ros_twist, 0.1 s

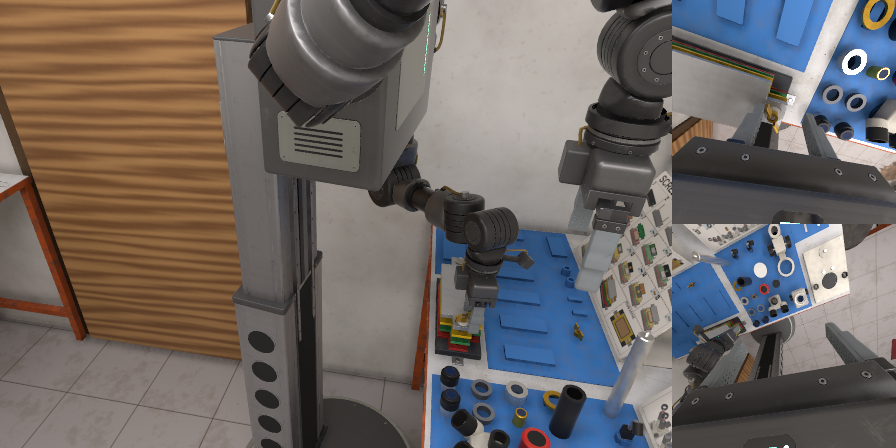R 379 -240 481, 0 0 -100, 0 -100 0, 110. L 286 38 111, 0 0 -100, 24 -97 0, 54. Base. Camera 267 -738 775, -28 80 -53, 94 34 1

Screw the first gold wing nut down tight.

right_twist: {linear: {x: 0.000, y: 0.000, z: 0.000}, angular: {x: 0.00, y: 0.00, z: 0.00}}
right_gripper: {position: 0.110}
left_twist: {linear: {x: 0.034, y: -0.068, z: 0.002}, angular: {x: 0.00, y: 0.00, z: 0.00}}
left_gripper: {position: 0.054}
cmd_vel: {linear: {x: 0.000, y: 0.000}, angular: {z: 0.00}}
